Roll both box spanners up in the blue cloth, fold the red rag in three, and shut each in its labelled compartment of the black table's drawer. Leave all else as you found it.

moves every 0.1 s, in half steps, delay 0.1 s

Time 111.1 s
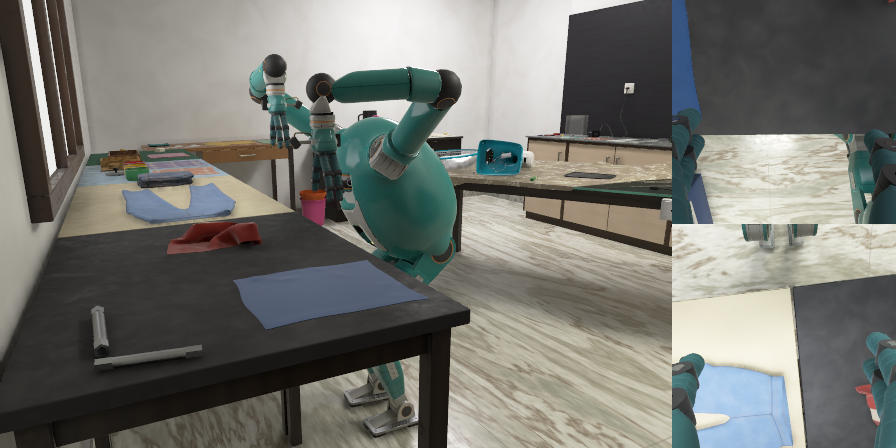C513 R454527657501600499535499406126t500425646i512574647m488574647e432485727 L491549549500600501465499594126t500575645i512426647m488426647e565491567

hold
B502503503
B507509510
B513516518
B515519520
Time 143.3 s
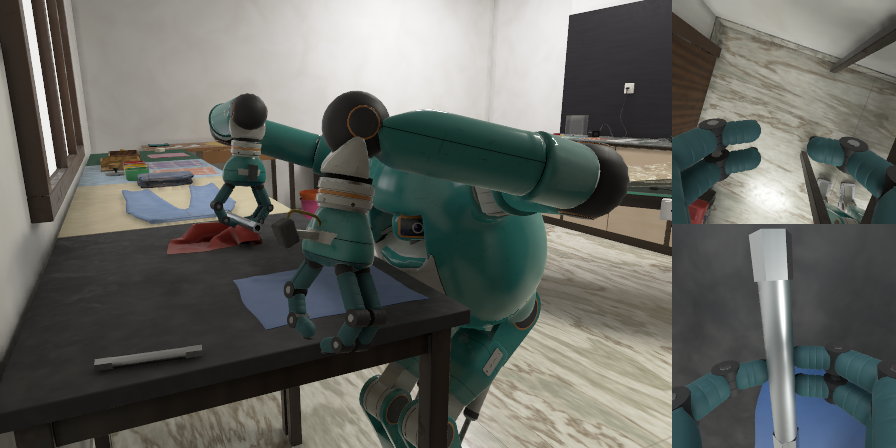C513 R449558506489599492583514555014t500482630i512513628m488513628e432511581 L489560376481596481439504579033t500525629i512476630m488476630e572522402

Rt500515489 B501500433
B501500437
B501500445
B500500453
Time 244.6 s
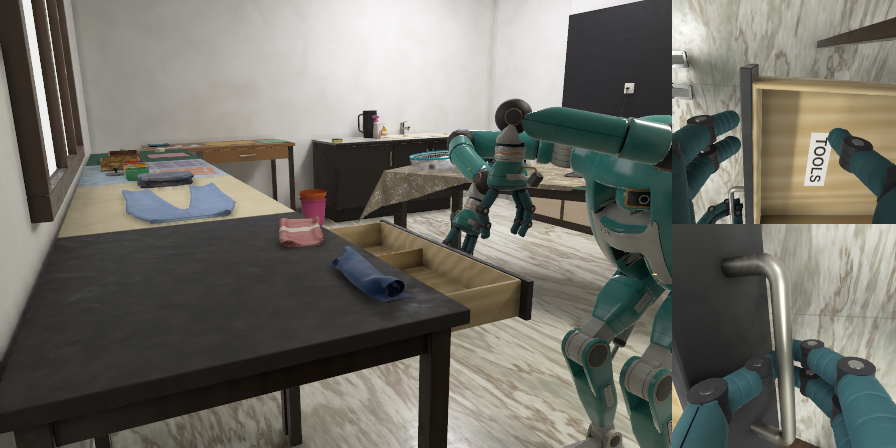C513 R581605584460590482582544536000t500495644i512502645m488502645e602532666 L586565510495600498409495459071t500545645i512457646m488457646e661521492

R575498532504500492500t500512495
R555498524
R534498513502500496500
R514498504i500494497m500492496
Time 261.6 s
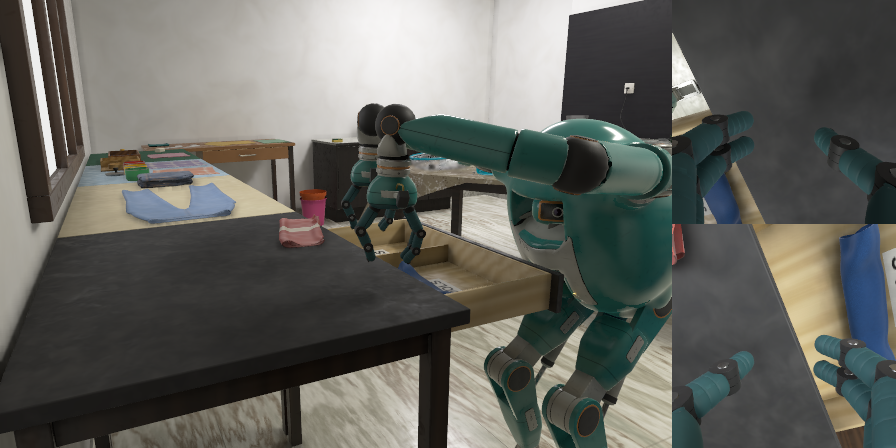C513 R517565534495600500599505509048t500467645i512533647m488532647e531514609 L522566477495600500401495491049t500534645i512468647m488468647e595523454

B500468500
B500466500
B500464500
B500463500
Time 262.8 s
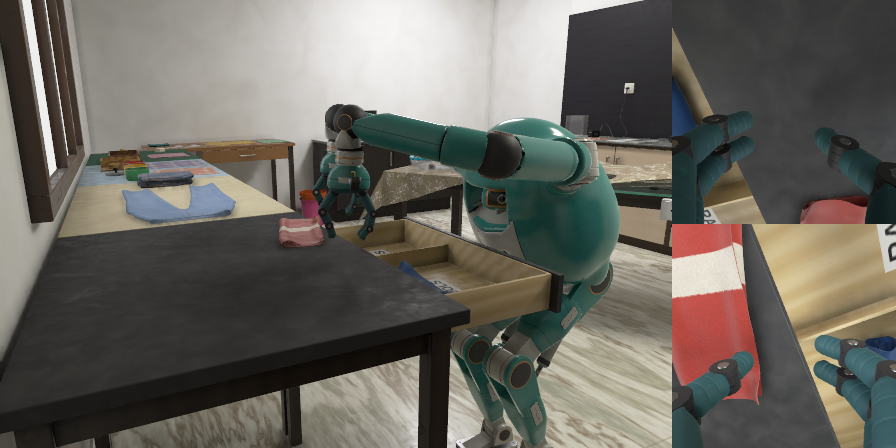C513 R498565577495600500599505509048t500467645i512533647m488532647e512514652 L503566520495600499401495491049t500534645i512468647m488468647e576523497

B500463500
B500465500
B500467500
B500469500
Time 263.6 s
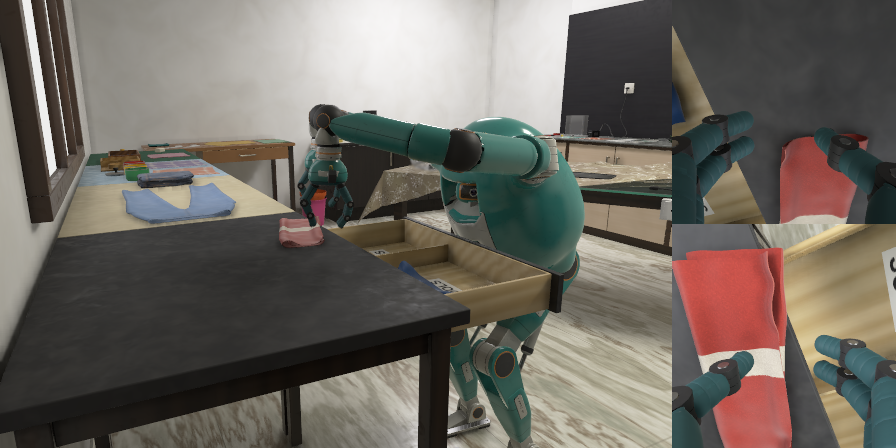C513 R487565603495600500599505509048t500467645i512533647m488532647e501514678 L492566546495600499401495491049t500534645i512468647m488468647e565523523

B500482500
B500484500
B500487500
B500490500
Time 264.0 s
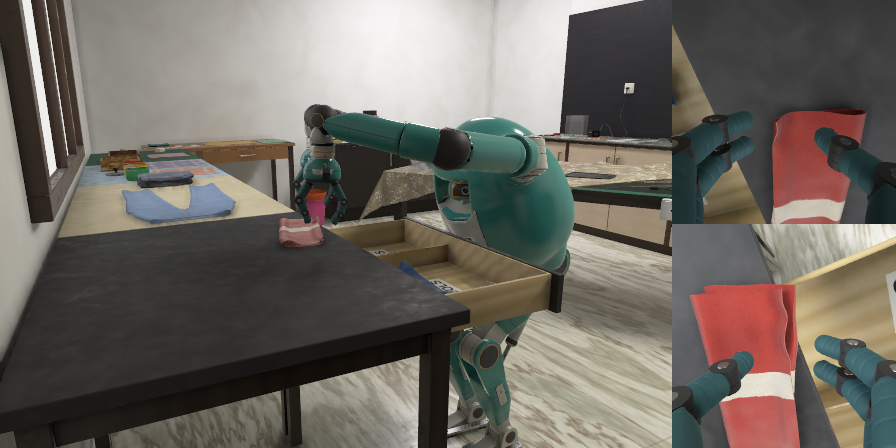C513 R483565611495600500599505509048t500467645i512533647m488532647e497514685 L489566554495600499401495491049t500534645i512468647m488468647e562523531

B500494500
hold
hold
R498520498500500498500t500501500i500498500m500499500 L498516510500500498500t500499500i500501500m500501500
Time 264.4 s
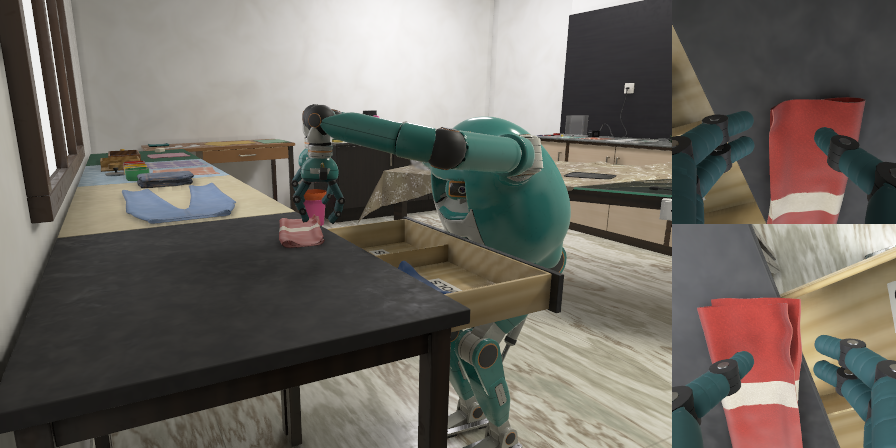C513 R482565614495600500599505509048t500467645i512533647m488532647e496514688 L487566557495600499401495491049t500534645i512468647m488468647e560523533

R496540498500500494500t500503500i500497500m500497500 L493534522500500496500t500496500i500503500m500503500
R494556498500502492500t500501500i500499500m500499500 L489550532500502494500t500499500i500501500m500501500
R494556496500502494500 L489556534500502494500
R496544498 L493548522500500494500
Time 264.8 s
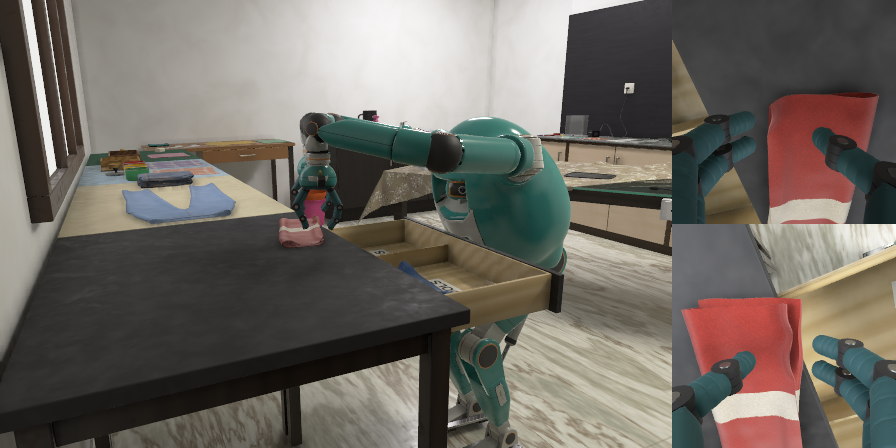C513 R482572613499600500600501509045t500468645i512531647m488530647e495518687 L486572560498600500400498491045t500531645i512469647m488469647e558526536

R500528498500500498500 L498532510
R502518500 L500520502
R500514500m500499500 L500516500t500497500i500503500m500503500
R498512500t500507499i500494499m500494499 L498514500t500493499i500505499m500506499
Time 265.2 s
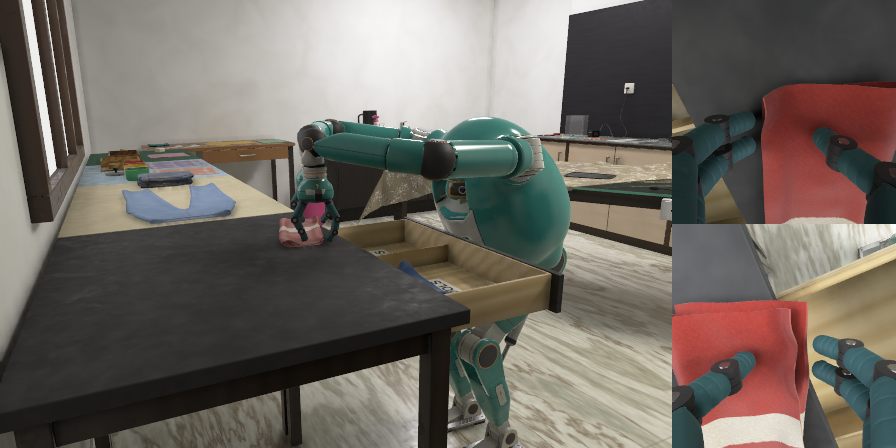C513 R481579613500600500600500508046t500468645i512531647m488531647e494522687 L486580564500600500400500491046t500532645i512469647m488469647e556530538

R496510500t500503500i500496500m500496500 L496512500t500498500i500503500m500503500
R494510500t500504501i500495500m500496500 L496512498i500501500m500501500
R494510500t500506499i500496499m500495499 L496512498t500487497i500510498m500510498
R494510500t500519495i500485496m500485496 L494510498t500475492i500520494m500521494
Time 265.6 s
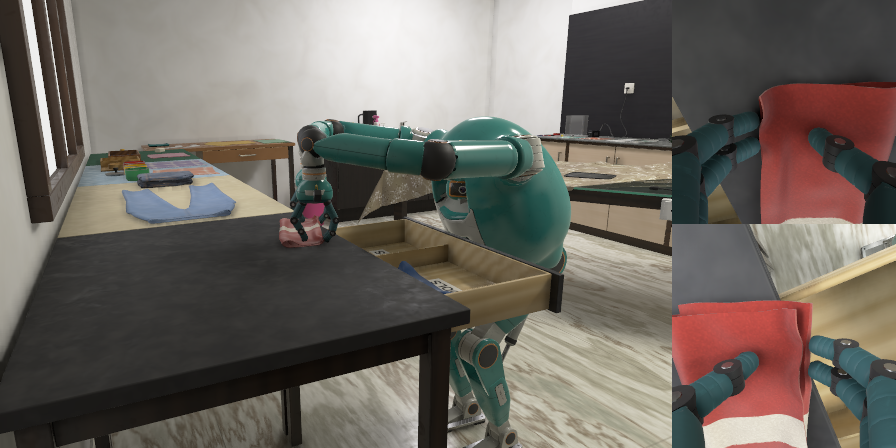C513 R481579613499600500600501508038t500471645i512527646m488527647e494522687 L485580564499600500400499491039t500528644i512472646m488473646e556530538

R494510500t500531487i500476491m500475491 L494510498t500468486i500526491m500527490
R494508500t500530486i500476491m500476491 L494508498t500474488i500523492m500523491
R494502500t500521490i500481493m500481493 L494502500t500485494i500516495m500516495
R494500500t500516492m500482493 L494500500t500489497i500513496m500511497
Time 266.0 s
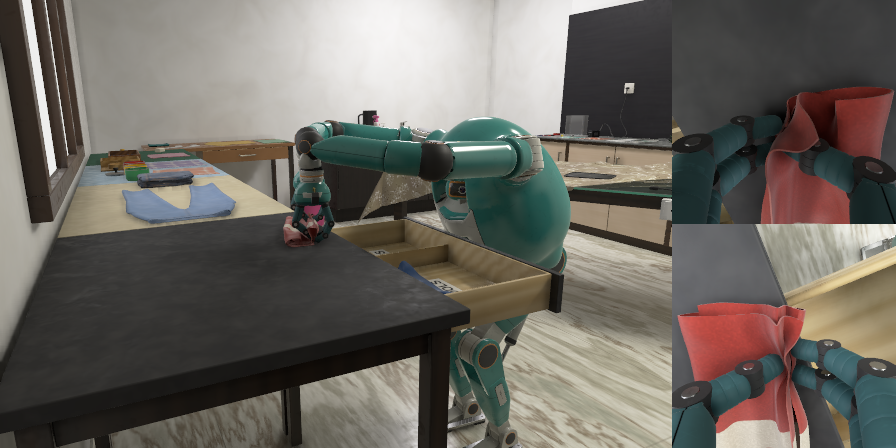C513 R479581613500600500600500508002t500492638i512512642m488512642e494523686 L483582563500600500400500491000t500504636i512490641m488493641e555531540

R492502500t500516493i500483494 L492500500t500487495i500515495m500513496
R492504500t500518491i500481493m500481492 L492502498
R492504500t500519490i500481492m500480491 L492504498t500486493i500517493m500515494
R492504500t500519489i500480491 L492504498t500484491i500519492m500517492
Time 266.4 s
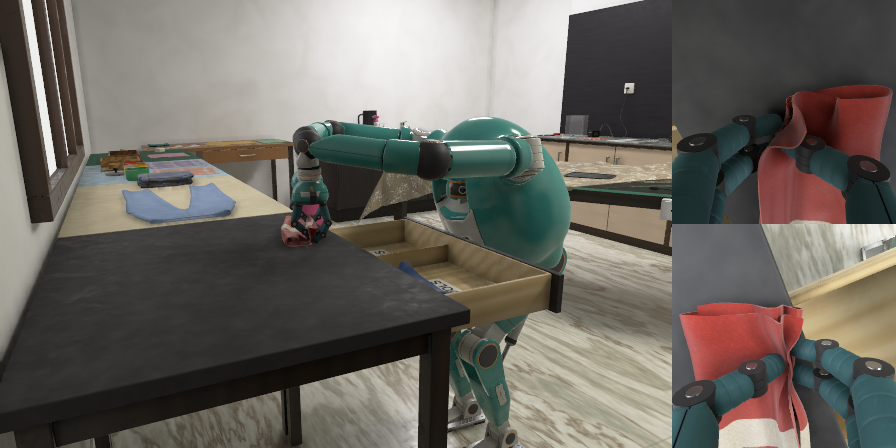C513 R478580613500600500600500508001t500493640i512512644m488511644e494523686 L482581563500600500400500491000t500504639i512490644m488493643e554530542

R492504500t500520489i500479491m500479490 Lt500485492i500518492
L496506498t500486493i500517493m500515493
Lt500488495i500515494m500512495
R496506502t500521488i500479490m500478489 Lt500490496i500513495m500511495
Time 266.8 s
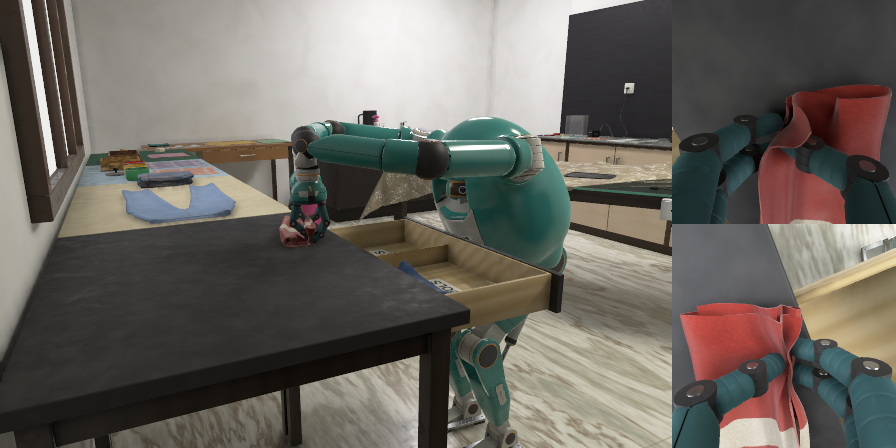C513 R477580612500600500600500508001t500493640i512511645m488511645e494523685 L481581563500600500400500491000t500504640i512491645m488494644e553530543

Lt500488494i500516493m500514494
Lt500481488i500522489m500520489
Ri500478490 Lt500480487i500523489m500521489
hold
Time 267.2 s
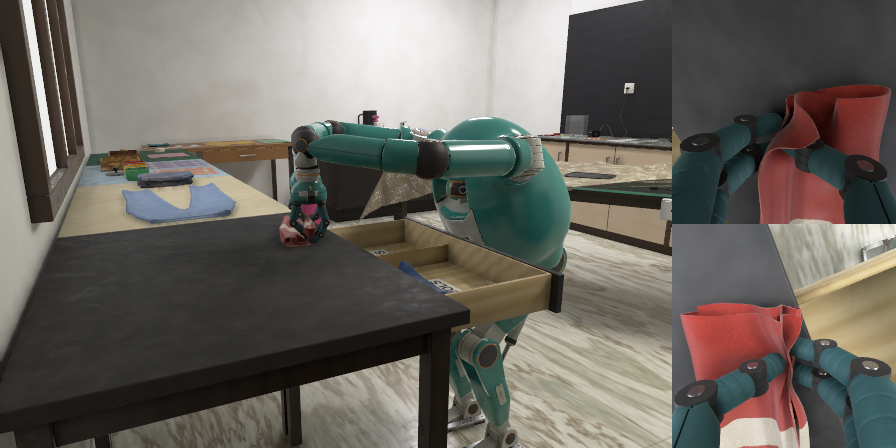C513 R477580612500600500600500508001t500493641i512511645m488510645e494523685 L481581563500600499400500491000t500504640i512491645m488494644e553530543

R496504500 L498504498t500480487
R494492500t500522487i500478489e502486500 L496494498i500523488
R492478500m500478489 L494480498502500502500
R492462502 L494462500500500504500t500479487
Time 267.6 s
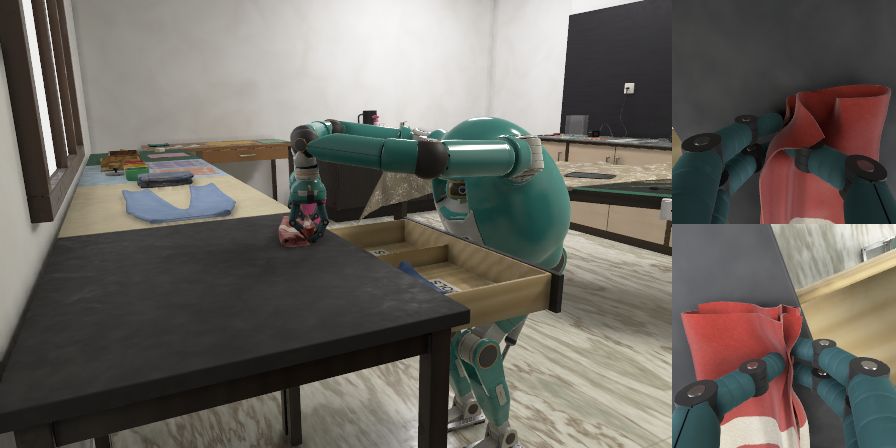C513 R476579612500600500600500508001t500493641i512511645m488510645e495522685 L481580563500600500400500491000t500504640i512491645m488495644e553530543

R494452500 L494450500500500504500
R492448500 L492446500500500504500
R492448500m500478488 L492448498500500504500i500523488m500520489
R492448500 L494450498500500504500
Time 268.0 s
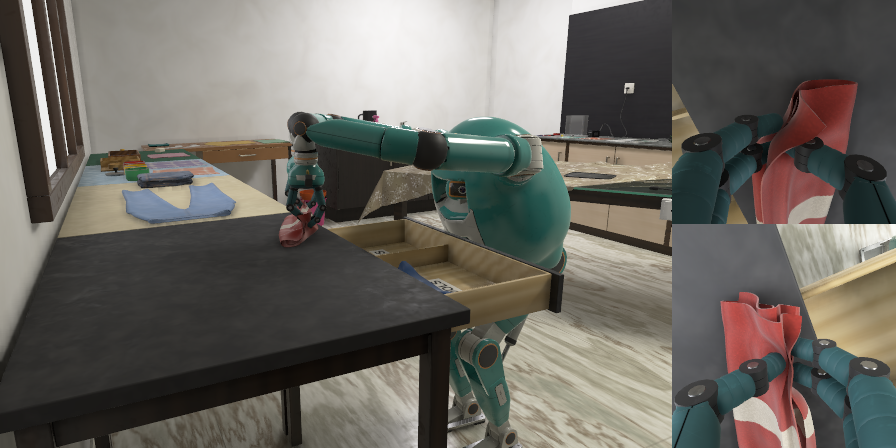C513 R475569612500600500600500508001t500493641i512511645m488510645e495518684 L479569563497600500400497491000t500503640i512491645m488495644e553525544

R494448500 L494450500500500504500
R494448500 L492448500498500504500
R492450500 L494450500498500504500
R494458498 L494456500500500504500
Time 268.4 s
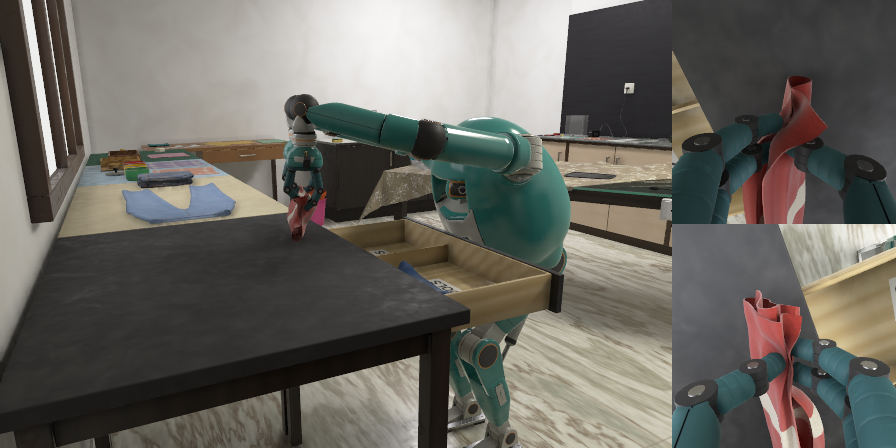C513 R473557612500600500600500508001t500493641i512511645m488510645e497513683 L477558563494600499401494491000t500503640i512491645m488495645e552519547

R496468498e508478492 L494466500
R496482500 L498482500500500502500
R498494502
hold
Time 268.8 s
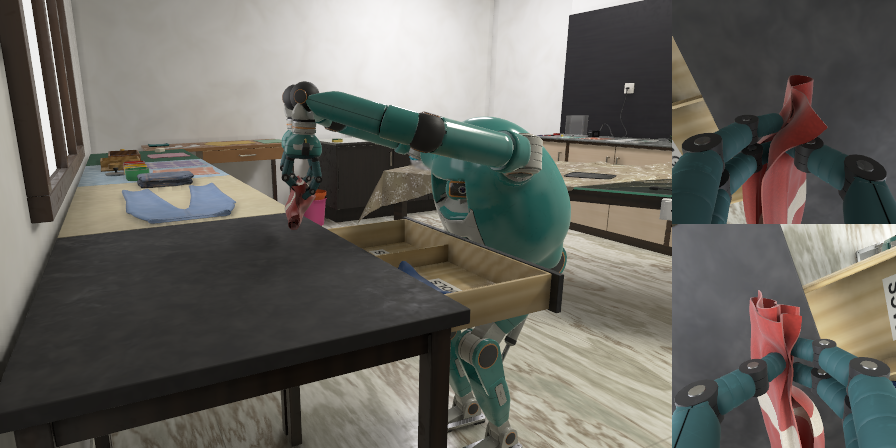C513 R472551612500600500600500508001t500493641i512511645m488510645e498509681 L477552563492600499401492491000t500503640i512491645m488495644e552515549

R500500500
hold
hold
hold
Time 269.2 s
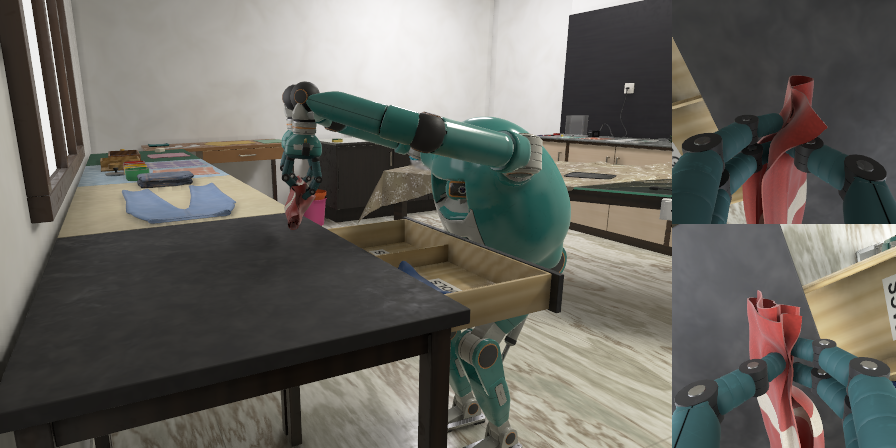C513 R472551612500600500600500508001t500493641i512511645m488510645e498509681 L477552563492600499401492491000t500503641i512491645m488495645e552515548

R498500500
hold
hold
hold
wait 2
